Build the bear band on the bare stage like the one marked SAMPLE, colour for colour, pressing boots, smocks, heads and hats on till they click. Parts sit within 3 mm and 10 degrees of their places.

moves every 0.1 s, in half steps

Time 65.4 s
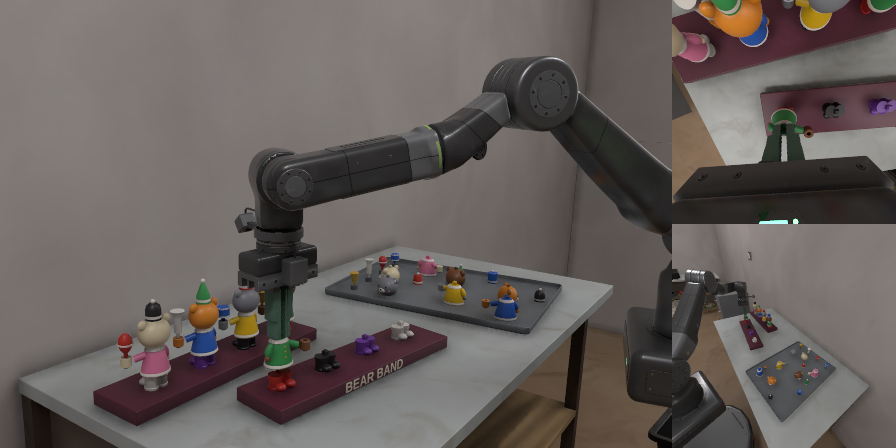C513 R481592469500600500569500572007e568503481

R504498503
R505496506
R504496505
hold
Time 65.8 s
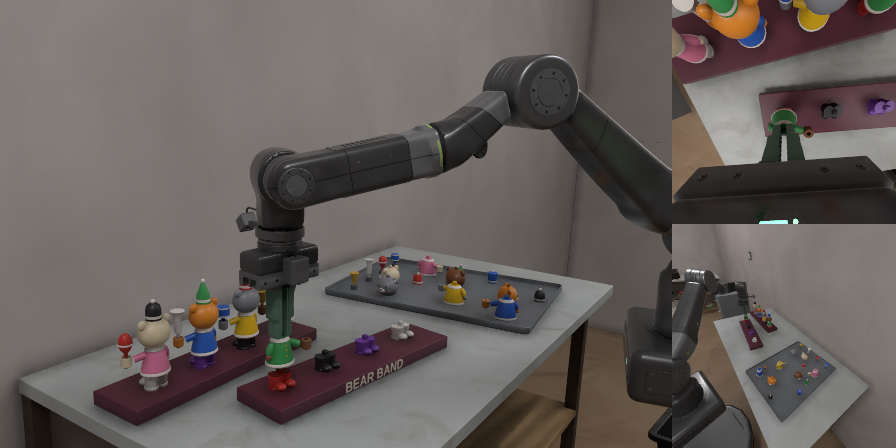C513 R481592470500600500569500572007e568503481

hold
R503502501
R503506501501498502500
R503510501
R502510499500500500500
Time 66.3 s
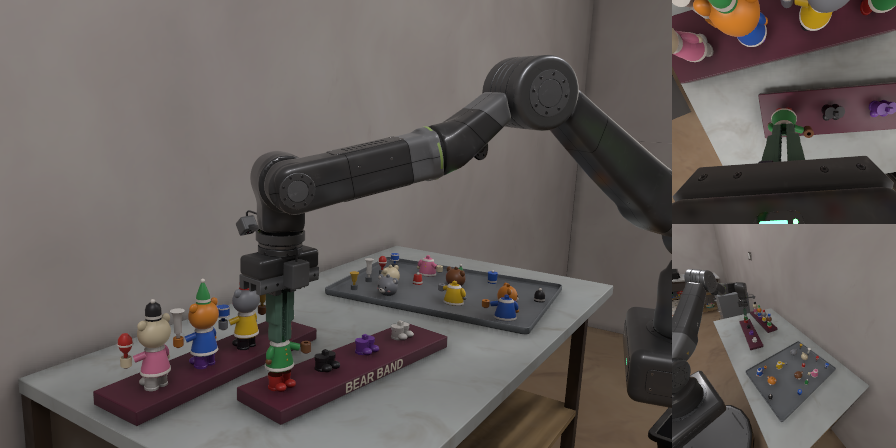C513 R481594470500600500568500573007e568503481

R503510501
R503508501
hold
hold
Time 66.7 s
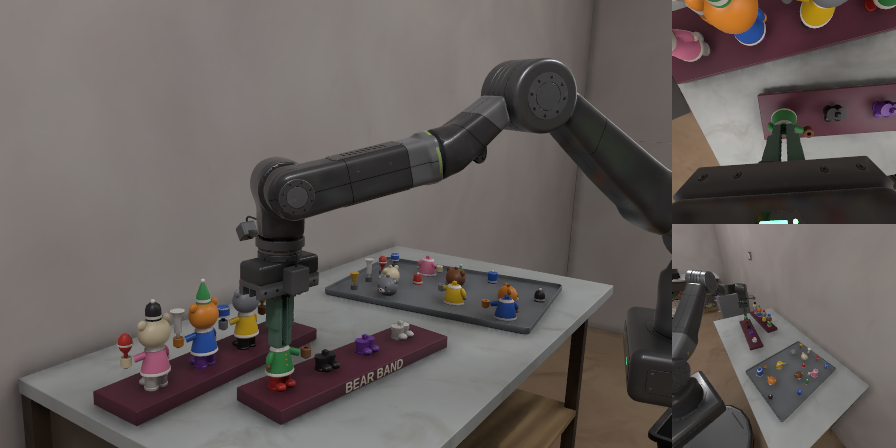C513 R481595470500600500569500573007e568504481

R503506501
R503512501
R503518501
R503520501
R503522501
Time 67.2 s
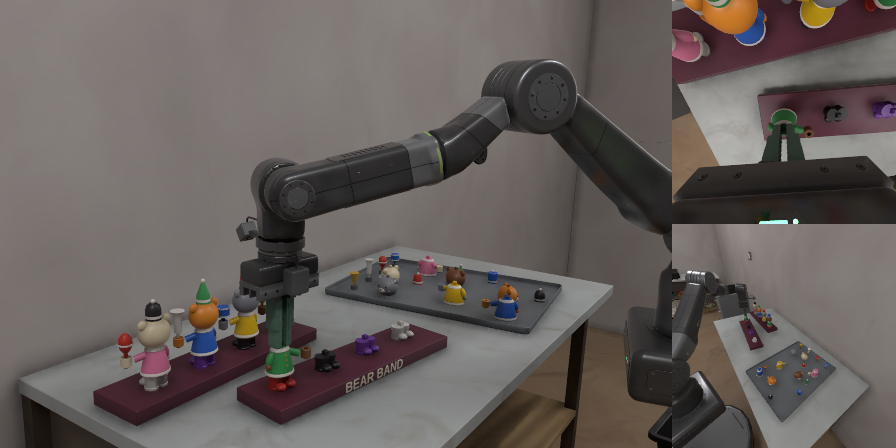C513 R481596470500600500569500573007e567505481

hold
hold
R503510501
R503500501
R504496500
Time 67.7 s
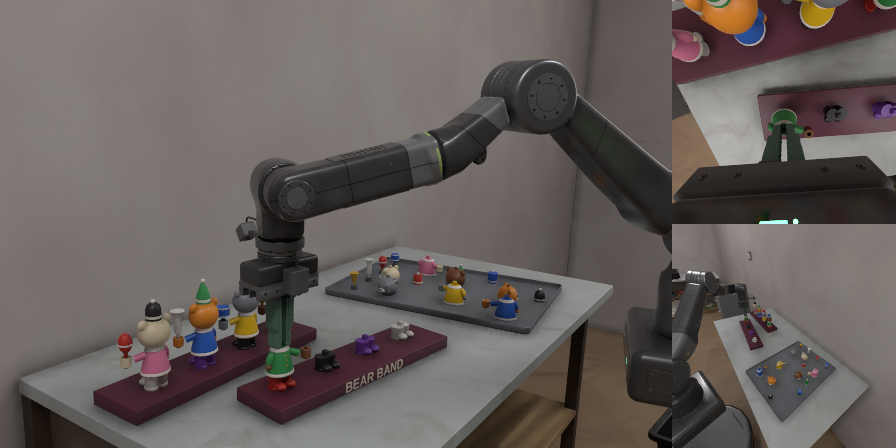C513 R481596470500600500569500573007e567504481

R504494500
hold
hold
R503494501500500500513
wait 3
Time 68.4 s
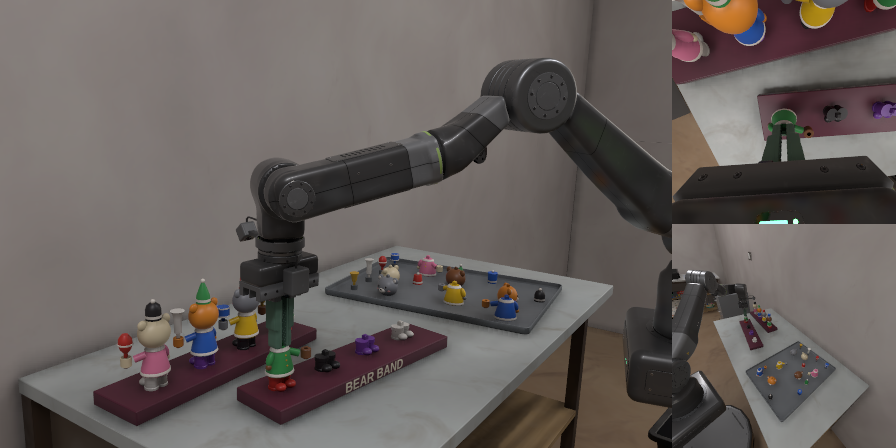C513 R481596470500600500569500573007e568504481

hold
hold
hold
hold
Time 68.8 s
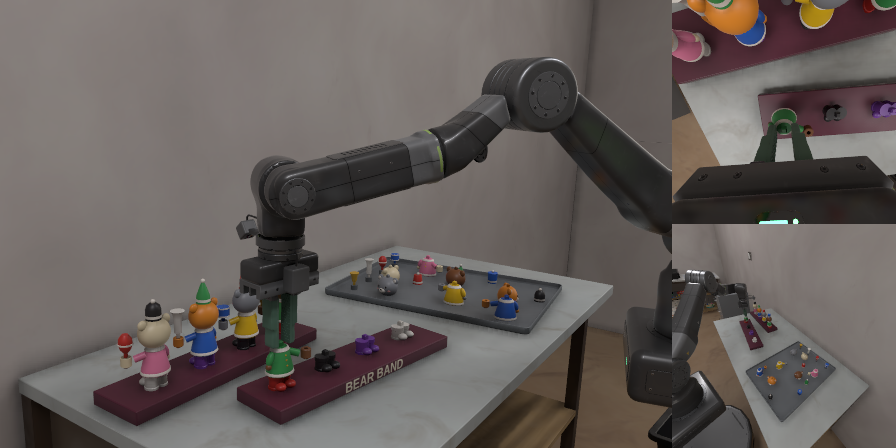C513 R481595470500600500569500573020e568504481

hold
hold
hold
R506478504
R513460514
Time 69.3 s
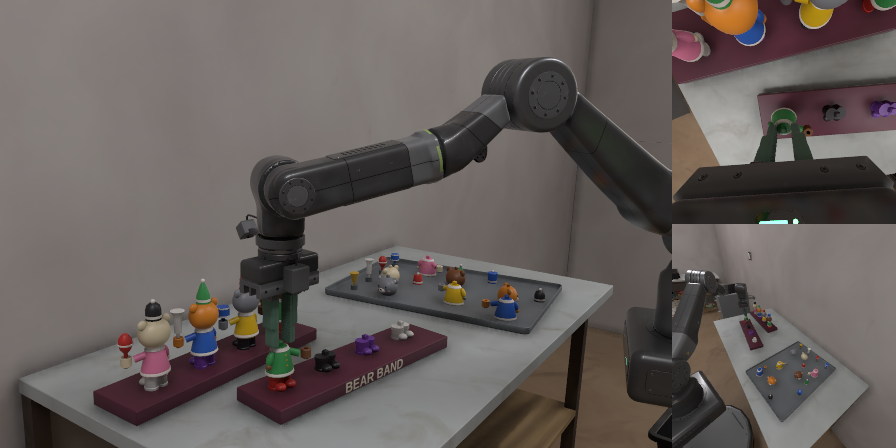C513 R481594470500600500569500573020e568503481

R531462543500498500500
R552478571
R562490583500498500500
R566498586500498500500
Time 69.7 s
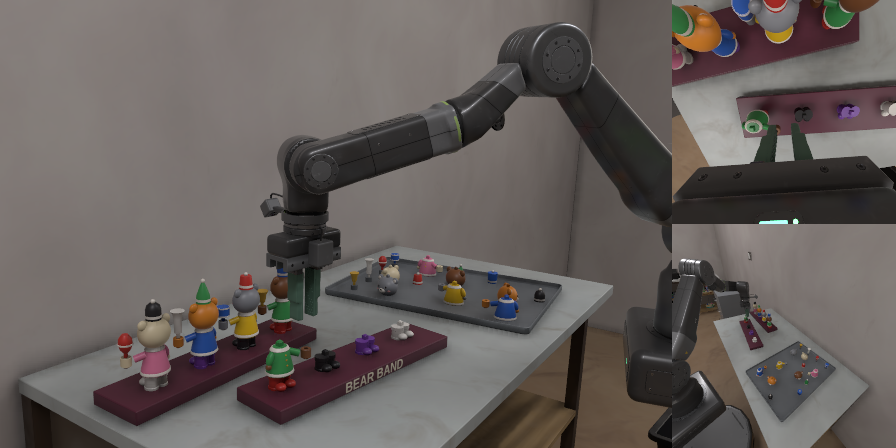C513 R491588483500600500568500574020e575490488

R564504587500498500500
R563506585500496500500
R565506584
R566504586500498500500
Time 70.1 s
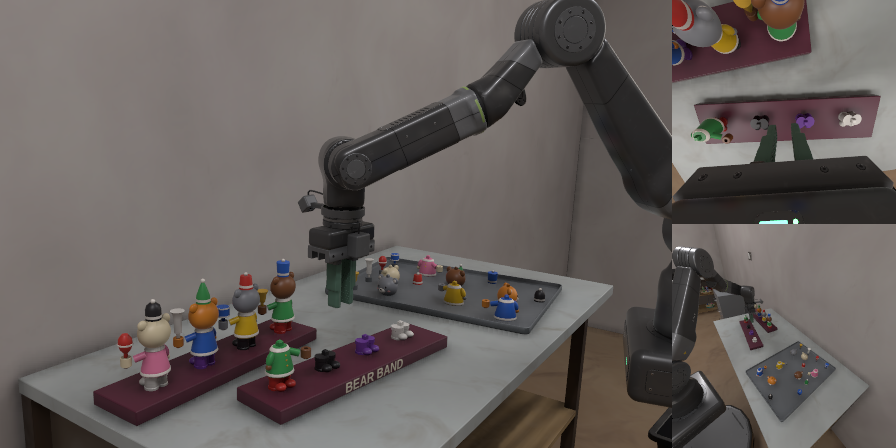C513 R505590502500600500566500575020e583480498

R564504587500496500500
R563504585
R563506585502498499500
R566506586502496499500
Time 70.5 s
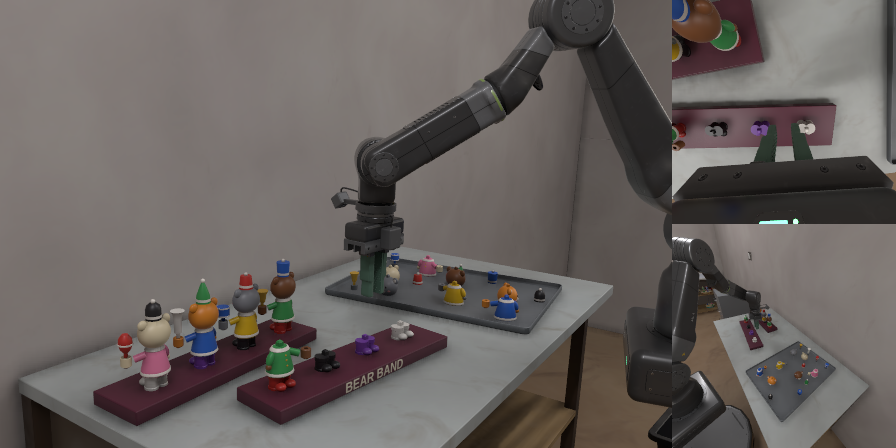C513 R519591521499600500564500577020e589473507

R566504586
R563504585500496500500
R563506585
R563506585500498500500
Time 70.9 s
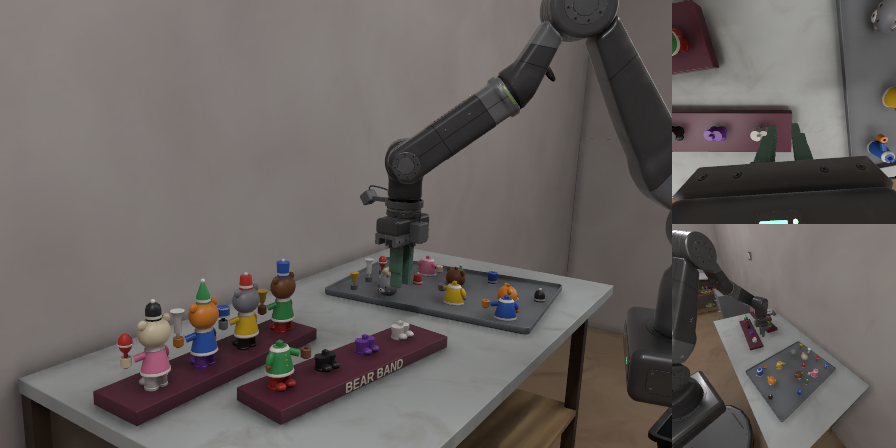C513 R533593541499600500562501578020e595469517

R565506584502496499500
R565504584
R563504585500498500500
R563506585500498500500
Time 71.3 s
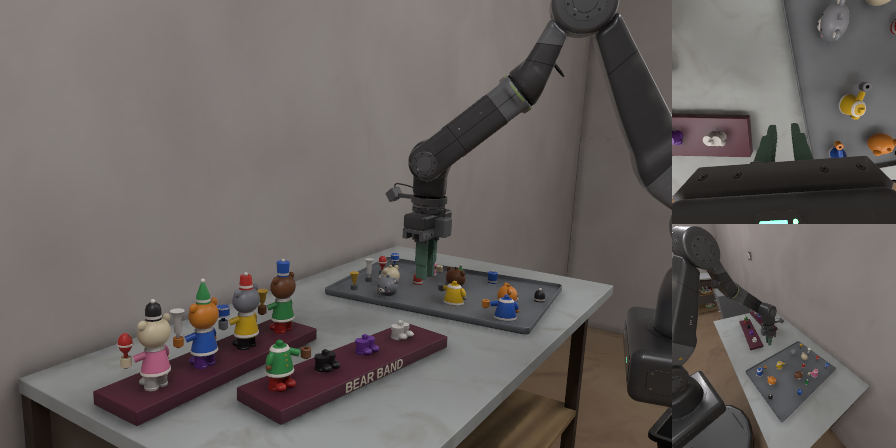C513 R547594560499600500560501580020e600467527

R563506585502498499500
R562506583502496499500
R559510576
R552514568
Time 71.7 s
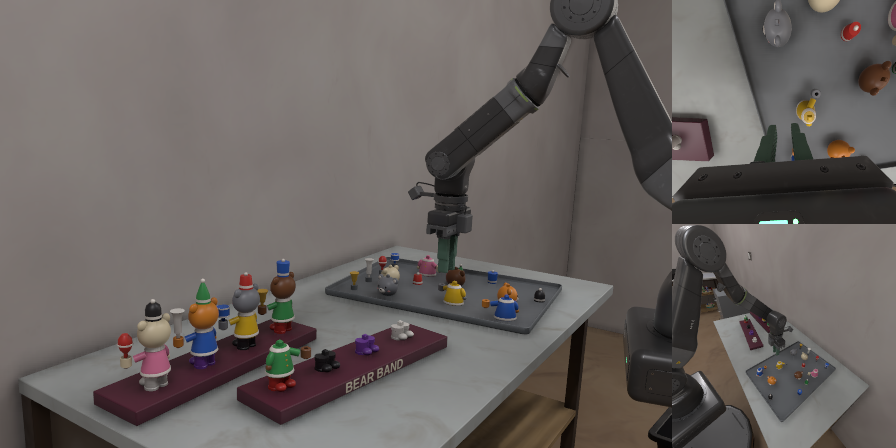C513 R560596578499600500558501581020e604467537

R536518547
R521518525
R509510509502498499500
R503502501
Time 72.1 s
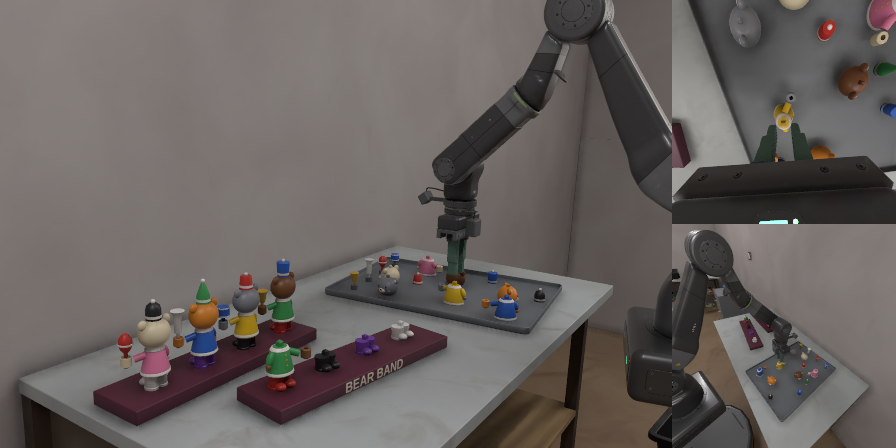C513 R565600585500600500558500582020e604469542

R501500497500500500500
hold
hold
R502506499
R501516497
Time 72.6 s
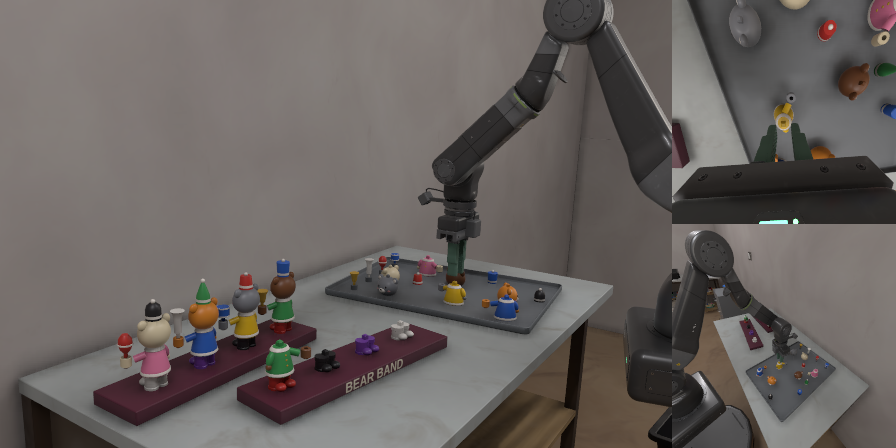C513 R565601585500600500558500582020e604469542

R501522497
R501522497
R502516499
R502508499
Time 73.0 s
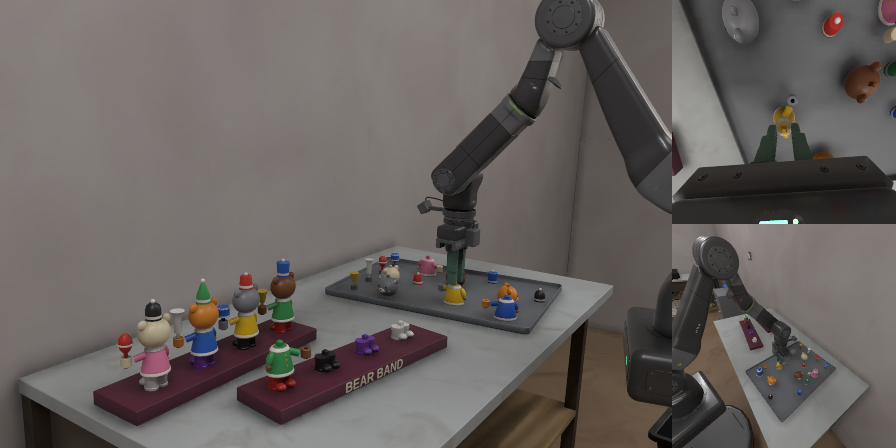C513 R565605585500600500558500582020e601472544

hold
R502500499
R502500499500500500480
hold
hold
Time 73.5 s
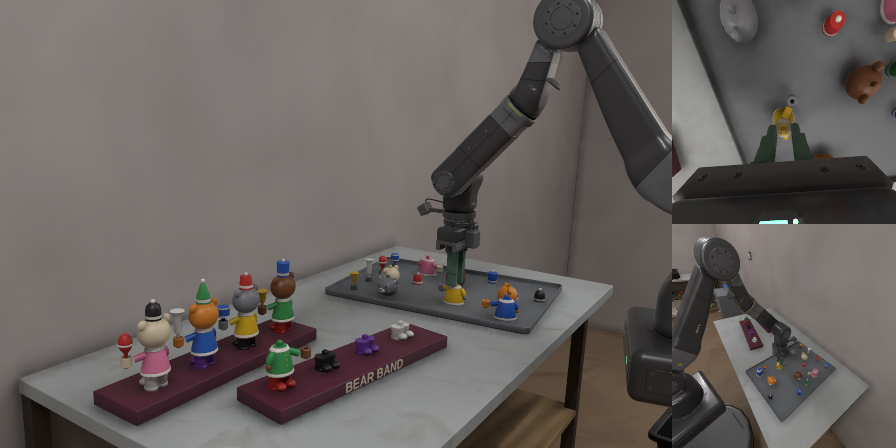C513 R565606585500600500558500582014e601472544

hold
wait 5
R501498497
R500498496
hold
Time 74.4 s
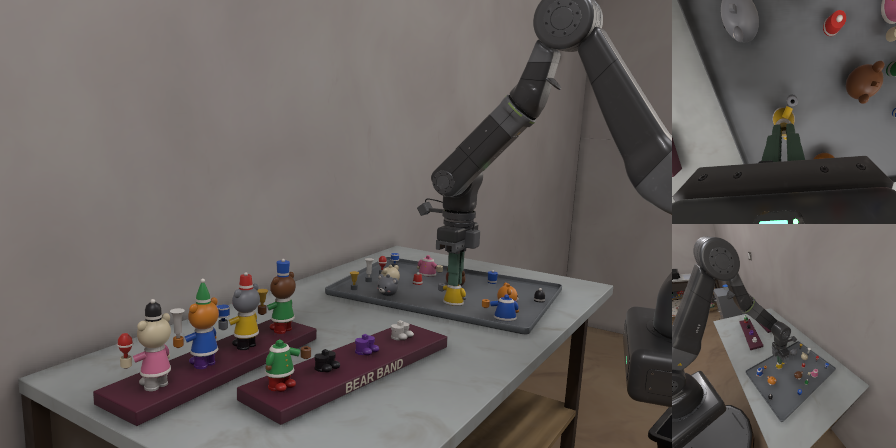C513 R565606585500600500558500582007e601472544

hold
hold
R500480496500506500500
R496460491500512500500
R485448474500522500500
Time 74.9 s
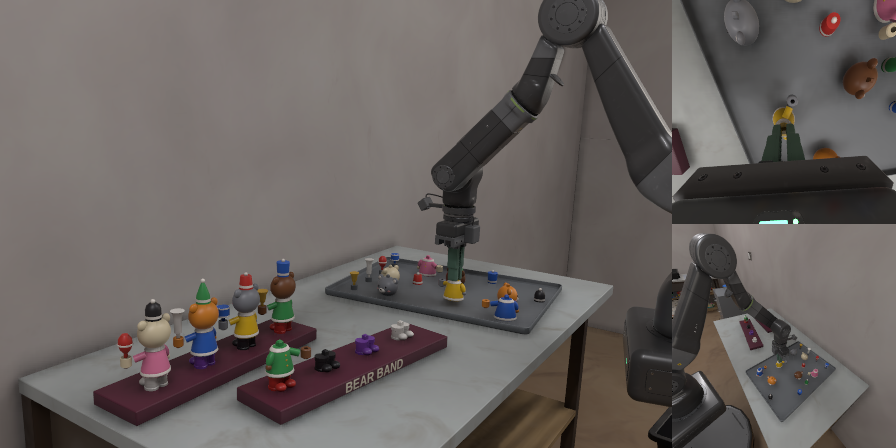C513 R565602584500600500562500579007e603470542

R469444455500530500500
R458454440500534500500
R454468431500536500500
R451480426500536500500
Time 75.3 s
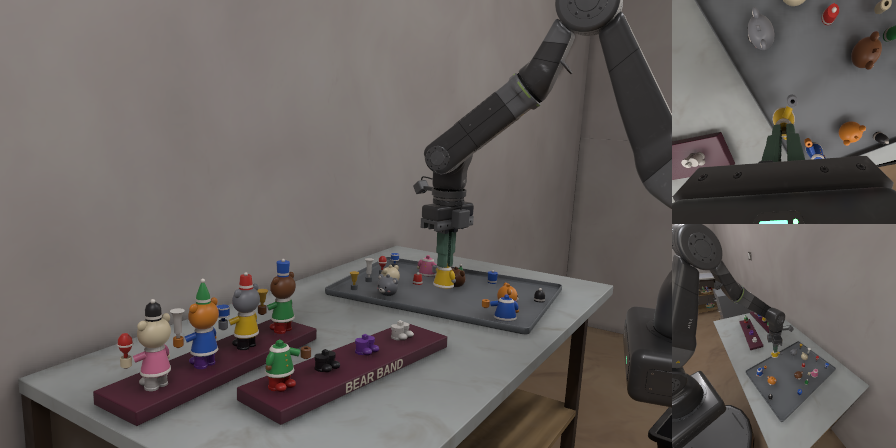C513 R556592572500600500579500561007e605465532

R450488424500534500500
R450494424498534501500
R450496424499536503500
R450496424501536502500
